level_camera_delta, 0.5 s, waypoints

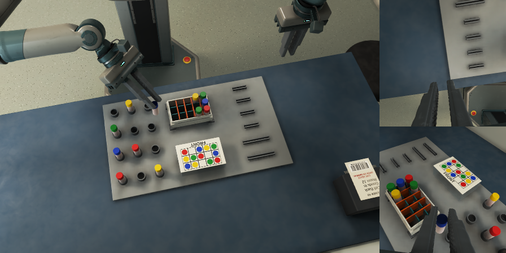R -112 849 477, 59 71 -39, -55 0 -84, 19. L 289 778 611, 0 100 1, -98 0 -20, 17. Base. Camera 1791, 0 91 42, 100 0 0

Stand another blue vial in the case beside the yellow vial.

R600506555500500499481 L500501501 B500499500
